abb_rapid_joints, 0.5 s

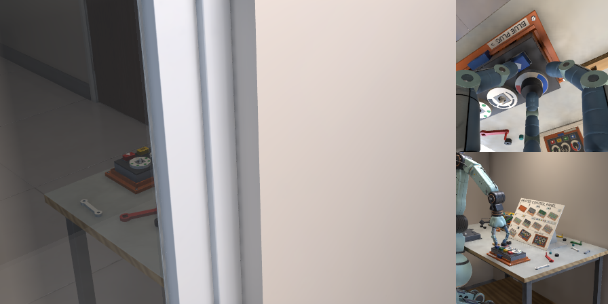R joints 71 -8 134 16 50 -110, 103 -275 82, 1 -1 -100, 87 49 0, 42, tips 0 -28 146, 24 14 146, -26 15 145. Torso joints 110. Base. Camera 1581 -1351 905, -69 58 -44, 66 75 -4
MoveAbsJ [71.2,-7.8,134.0,15.6,50.2,-110.1], vmax, fine, tool0;
g_MoveTo 41.6;
Set_thumb [0.0,-28.3,146.4];
Set_index [24.4,13.7,146.3];
Set_middle [-25.9,15.3,144.8];
Set_torso [110.1];
Set_base [0.0,0.0,0.0];

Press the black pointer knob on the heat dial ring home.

MoveAbsJ [70.6,-7.6,132.6,14.6,51.9,-108.6], vmax, fine, tool0;
g_MoveTo 39.7;
Set_thumb [0.0,-28.1,146.3];
Set_index [24.3,13.2,146.2];
Set_middle [-23.9,13.9,147.6];
Set_base [-0.1,0.0,0.0];
